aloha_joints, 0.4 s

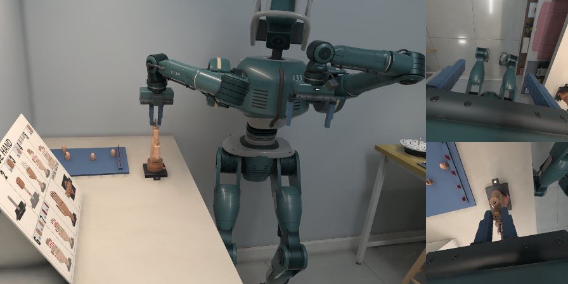R joints 97 -10 74 142 69 89 34, 137 -428 191, -12 -3 -99, -20 98 0, 16. L joints 116 25 -88 109 -63 95 -94, 350 45 280, 0 0 -100, 0 -100 0, 110. Torso joints 350. Base. Camera 1390 -327 586, -94 8 -34, 6 100 7
[2.033, 0.433, -1.531, 1.899, -1.097, 1.651, -1.646, 1.00, 1.685, -0.173, 1.297, 2.483, 1.201, 1.555, 0.595, 0.15, 0.350, 0.000, 0.000, 0.000]

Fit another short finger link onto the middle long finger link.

[2.033, 0.433, -1.530, 1.900, -1.097, 1.651, -1.646, 1.00, 1.696, -0.172, 1.273, 2.476, 1.174, 1.563, 0.596, 0.27, 0.350, 0.000, 0.000, 0.000]
